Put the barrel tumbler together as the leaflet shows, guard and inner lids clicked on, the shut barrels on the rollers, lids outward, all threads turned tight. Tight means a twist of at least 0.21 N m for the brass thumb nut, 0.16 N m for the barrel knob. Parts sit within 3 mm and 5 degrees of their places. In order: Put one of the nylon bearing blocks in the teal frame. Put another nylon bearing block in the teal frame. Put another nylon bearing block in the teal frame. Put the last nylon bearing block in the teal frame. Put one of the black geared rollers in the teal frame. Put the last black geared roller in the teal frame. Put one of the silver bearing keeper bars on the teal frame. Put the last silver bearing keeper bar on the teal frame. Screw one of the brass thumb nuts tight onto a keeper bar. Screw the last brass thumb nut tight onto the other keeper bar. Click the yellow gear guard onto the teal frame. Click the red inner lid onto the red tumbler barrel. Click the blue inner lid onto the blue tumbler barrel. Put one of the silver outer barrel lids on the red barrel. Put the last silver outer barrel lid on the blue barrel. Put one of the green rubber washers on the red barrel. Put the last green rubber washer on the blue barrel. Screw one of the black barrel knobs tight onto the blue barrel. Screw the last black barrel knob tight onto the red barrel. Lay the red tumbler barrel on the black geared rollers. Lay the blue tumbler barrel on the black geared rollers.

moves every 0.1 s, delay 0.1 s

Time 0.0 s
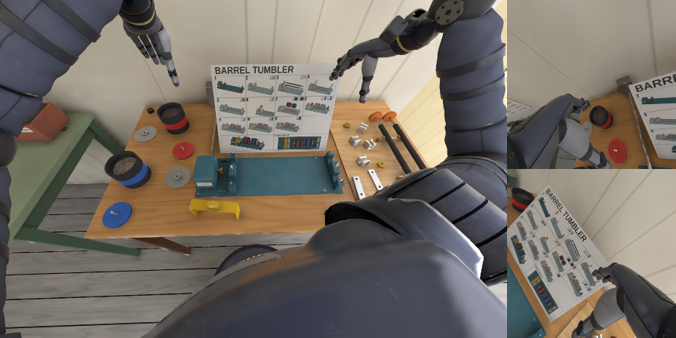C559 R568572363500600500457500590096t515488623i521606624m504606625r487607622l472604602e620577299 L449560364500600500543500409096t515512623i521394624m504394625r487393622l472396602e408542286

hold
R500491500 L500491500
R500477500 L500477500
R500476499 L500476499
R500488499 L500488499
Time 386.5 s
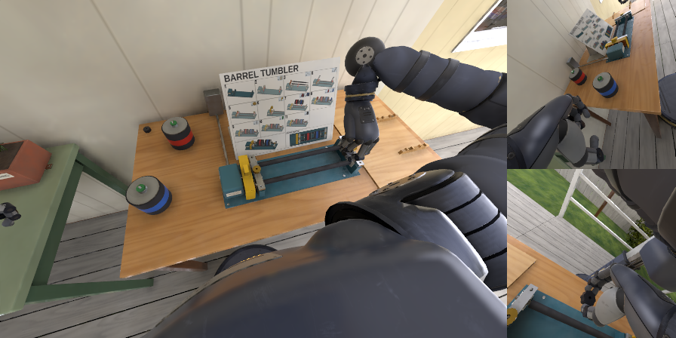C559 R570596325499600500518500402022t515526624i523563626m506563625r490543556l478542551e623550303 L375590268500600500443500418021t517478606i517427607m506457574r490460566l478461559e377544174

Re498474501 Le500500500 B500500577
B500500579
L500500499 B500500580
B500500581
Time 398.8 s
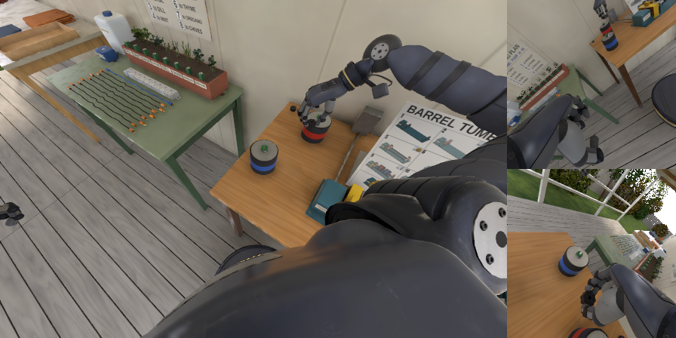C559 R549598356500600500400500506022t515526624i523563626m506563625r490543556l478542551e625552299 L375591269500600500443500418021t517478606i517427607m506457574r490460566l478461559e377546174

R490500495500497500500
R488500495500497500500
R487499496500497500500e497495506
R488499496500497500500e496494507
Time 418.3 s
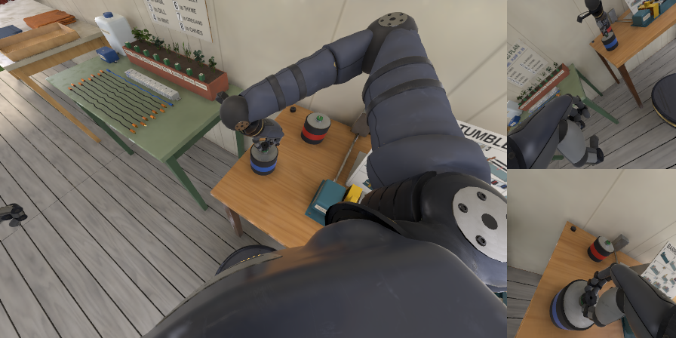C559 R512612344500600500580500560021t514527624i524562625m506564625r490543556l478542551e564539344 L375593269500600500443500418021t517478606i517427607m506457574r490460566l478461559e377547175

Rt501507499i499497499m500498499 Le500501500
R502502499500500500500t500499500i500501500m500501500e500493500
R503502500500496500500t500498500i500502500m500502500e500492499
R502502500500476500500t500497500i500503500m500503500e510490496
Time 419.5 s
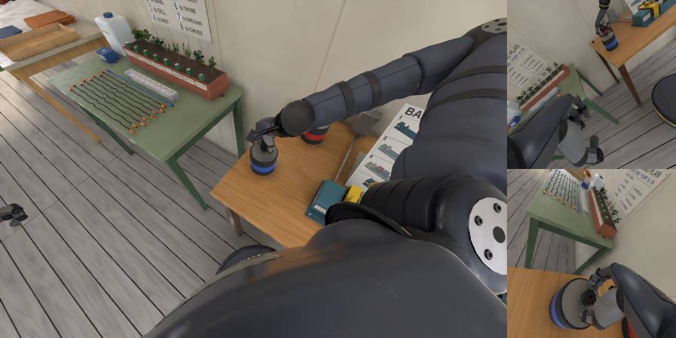C559 R512613344501600499448501585042t515518624i524575626m506575626r490539563l479539558e598536329 L375593269500600500443500418021t517478606i517427607m506457574r490460566l478461559e377547174

R500499501500464501500r500501502e518499483
R499499500500469501500
R499499500500471501500
R500499500500471501500e503501498
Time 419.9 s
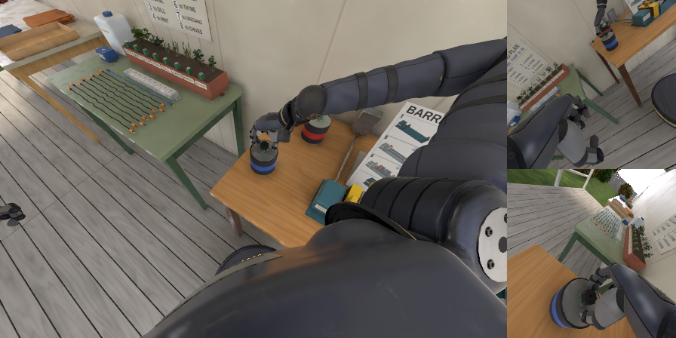C559 R512612344501600499412501547042t515518625i524575626m507575626r490540565l478539559e607535322 L375592269500600500443500418021t517478606i517427607m506457574r490460566l478461559e377547174

R500500501500471501500e503510500
R501501501500471501500e500515503
R500500500500471500500e498517505
R500499499500466500500e494518509
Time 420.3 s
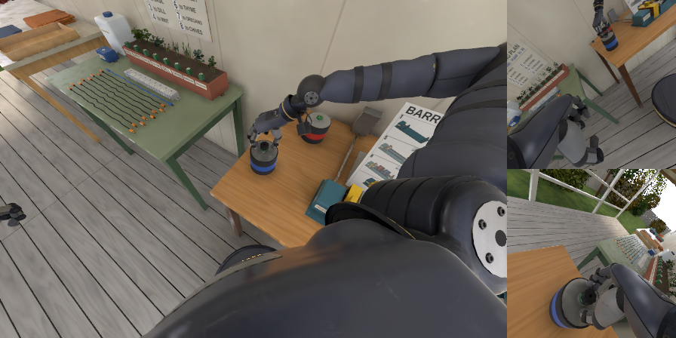C559 R512612344500600500400500505042t515518625i524575626m507575626r490540566l478539559e608539322 L375592269500600500443500418021t517478606i517427607m506457574r490460566l478461559e377547174

R500500499500460500500e487521514
R500500500500456501500
R500501500500450500500
R499500500500445500500
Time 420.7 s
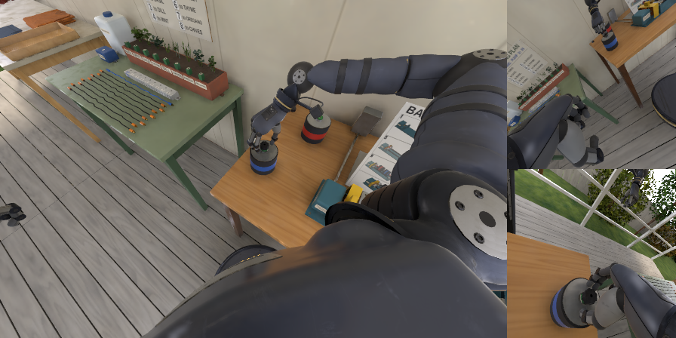C559 R512612344500600500415500447042t515518625i524575626m507575626r490540566l478539559e602546328 L375592269500600500443500418021t517478606i517427607m506457574r490460566l478461559e377547174

R499500499500443500500
R500500499500443500500e455497523
R501500500500443499500
R501500501501449499500
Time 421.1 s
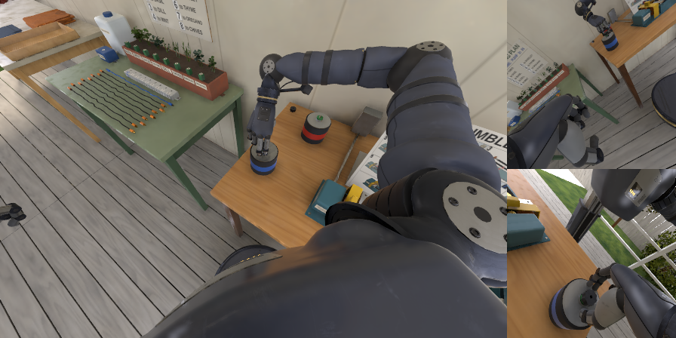C559 R512612343499600500485499401042t515518625i524575626m507575626r490540566l479539559e585548338 L375592269500600500443500418021t517478606i517427607m506457574r490460566l478461559e377547174

R501500500501470499500
R501500501501490499500
Re495490501
R501500500
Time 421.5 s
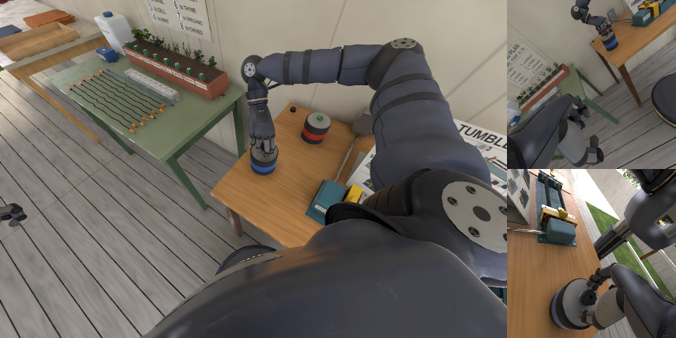C559 R512612344500600500522500403042t515518625i524575626m507575626r490540566l479539559e574548342 L375592269500600500443500418021t517478606i517427607m506457574r490460566l478461559e377547174

hold
hold
R500499500t500506500i500495500m500494500
R501498500
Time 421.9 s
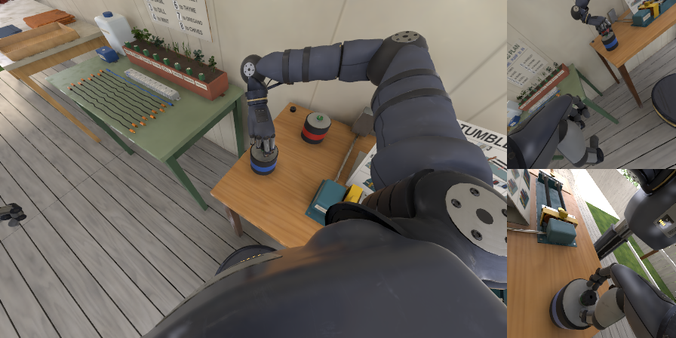C559 R512612344500600500522500402041t515518625i524575626m507575626r490540566l479539559e574545342 L375592269500600500443500418021t517478606i517427607m506457574r490460566l478461559e377547174

R501497500i500494500m500494500
R500498500t500505500i500494500m500494500
Rt500504500i500494500m500494500
R500500500500501500500t500505500i500494500m500494500
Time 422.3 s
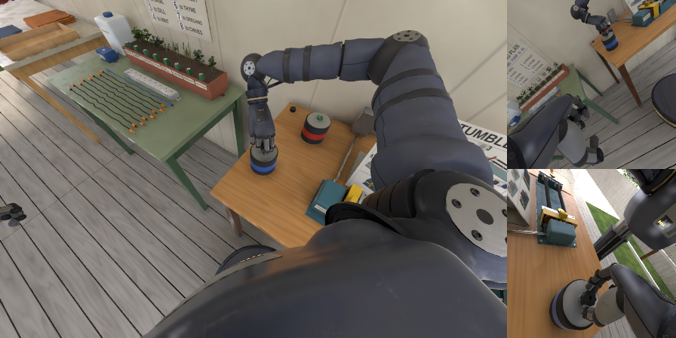C559 R512611344500600500522500402027t515525625i524567626m507567626r490540566l479539559e574545342 L375592269500600500443500418021t517478606i517427607m506457574r490460566l478461559e377547174

R500501500t500499500i500494500m500499499
Rt500503499i500498499m500497498
R500502501t501511497i499496498m499494497r500500499l500500499
R500503501500504500500t502519495i499494498m499490497r500500497l501500497
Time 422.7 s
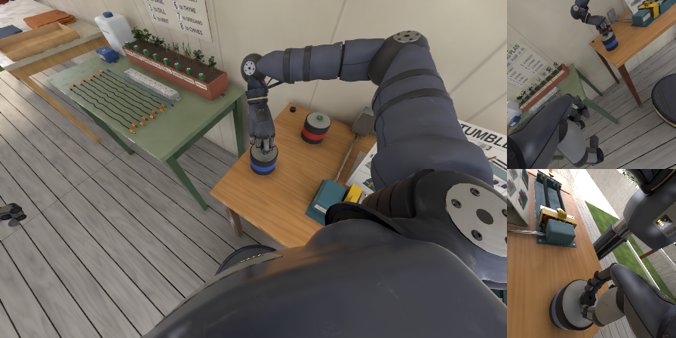C559 R512611344500600500521500402024t515525625i524563626m507566626r490540566l478539559e574545342 L375592269500600500443500418021t517478606i517427607m506457574r490460566l478461559e377547175

R500503501500524500500t502516496m499491497
R500502500500545500500t502517496i499492498m500490497r500500497l501501497e534502488
R500502500500555500500t501518495i498491497m500490496r500500497l501500498
R500502501500557500500t501520494i498490497m500489496l500500498
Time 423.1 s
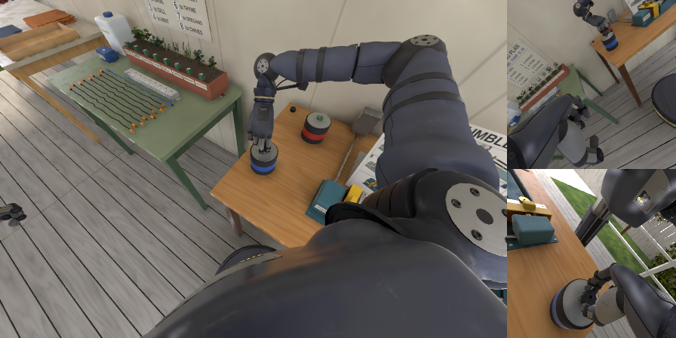C559 R512612344500600500476500403022t515527624i524563625m506565625r490540562l479540556e581546340 L375592269500600500443500418021t517478606i517427607m506457574r490460566l478461559e377547175

R500502501500558500500t502520494r500500497l500500498e546499474
R500502502500557501500l500500498
R500502502500552501500r500501497l500501498
R500502502500546501500
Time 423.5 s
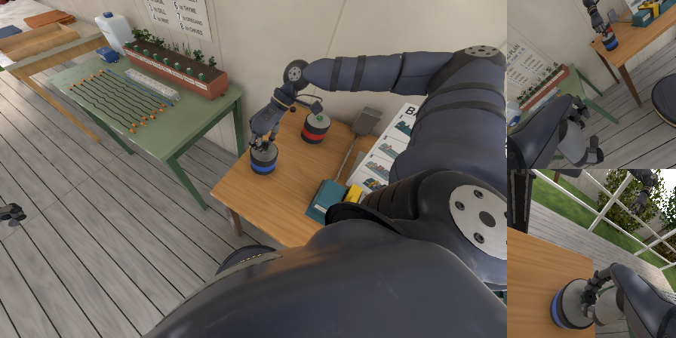C559 R512612344501600500412501453021t515528624i524563625m507565625r490540559l479540553e600546330 L375592269500600500443500418021t517478606i517427607m506457574r490460566l478461559e377547175

R500502502500542501500
R500502502500538500500r500501499l500501499e515496486
R500502502500536500500
R501502502500535500500e508508493
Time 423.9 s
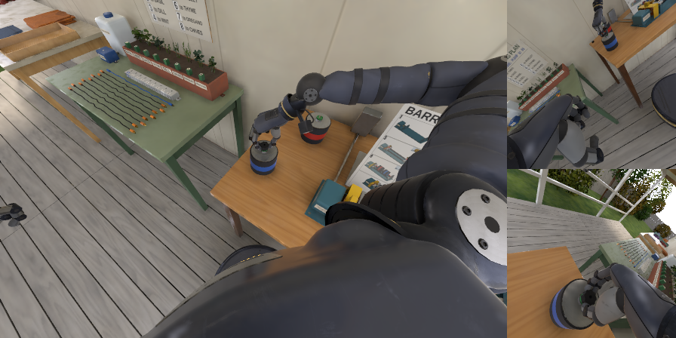C559 R511612344501600499401501512021t515527624i524563625m507565625r490541557l478541552e609545322 L375592269500600500443500418021t517478606i517427607m506457574r490460566l478461559e377547175

R501502502500535500500r499501499l500501499
R501503502501536500500
R501502502501537500500
R501502502500541500500
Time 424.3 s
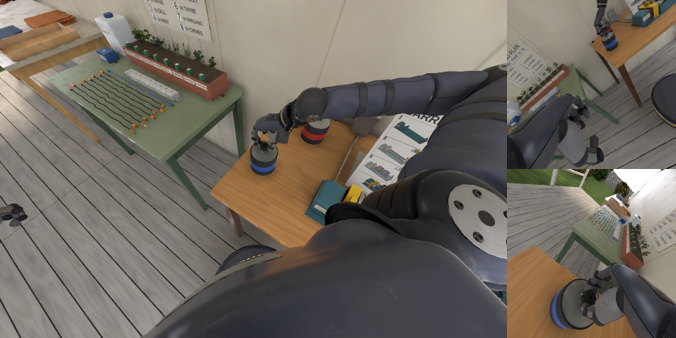C559 R511612344500600500420500560021t515527624i524563625m507564625r490542556l478542551e610548321 L375593269500600500443500418021t517478606i517427607m506457574r490460566l478461559e377547175

R501503502500545499500e472500525
R501502502500549499500
R502502502500554499500
R502503502500557499500
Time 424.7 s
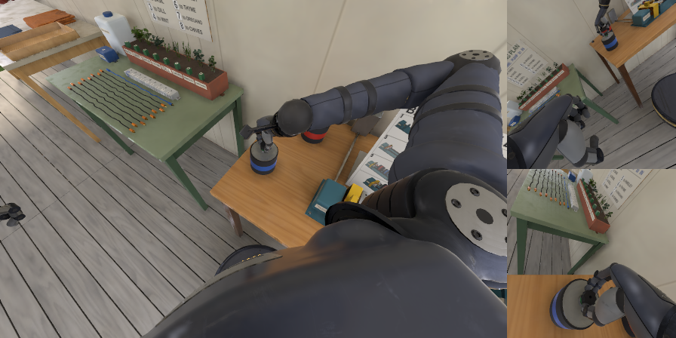C559 R511611344499600499477501597021t515527624i524563625m507564625r490542556l478542551e600548330 L375592269500600500443500418021t517478606i517427607m506457574r490460566l478461559e377547175

R502502501500558499500e440504530
R502503501500558499500
R502503501500557498500
R502502500500546498500
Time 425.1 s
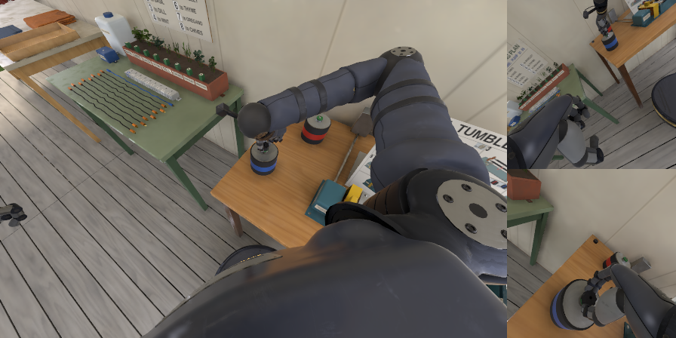C559 R512612344499600500559501581021t515527624i524562625m507564625r490542556l478542551e576551342 L375593269500600500443500418021t517478606i517427607m506457574r490460566l478461559e377547175

R502502500500524499500e470445504
Le500501500
R502501500500502499500
R502501500499501499500m499491497r500501500
